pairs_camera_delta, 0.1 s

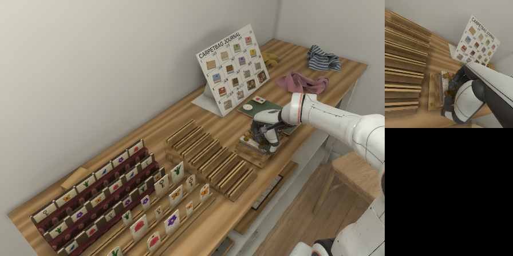R 259 68 1095, 5 76 64, -34 -59 73, 8, tips 24 45 154, 25 89 157, 9 61 105, -14 57 93, -30 55 84. Base. Camera 1634, -3 -76 -65

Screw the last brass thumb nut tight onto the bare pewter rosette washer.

position x=+0 y=-1 z=+0 rotation rx=-0.4 ry=-7.6 rz=-5.8 grip=-1 thumb thumb_x=+0 thumb_y=+0 thumb_z=+0 index index_x=-1 index_y=+0 index_z=-1 middle middle_x=+0 middle_y=+0 middle_z=+0 ring ring_x=+0 ring_y=+0 ring_z=-1 little little_x=+0 little_y=+0 little_z=-1 | base forward=+0 left=+0 turn_left=+0.0
